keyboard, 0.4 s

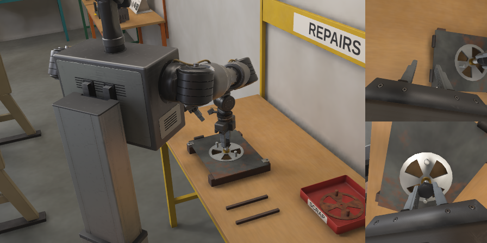R 111 998 1605, 0 100 0, 55 0 83, 33. L 6 951 1790, 50 86 10, 20 0 -98, 46. Base. Camera 1095, -4 48 88, 100 9 0

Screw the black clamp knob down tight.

R> a1 e40 x33
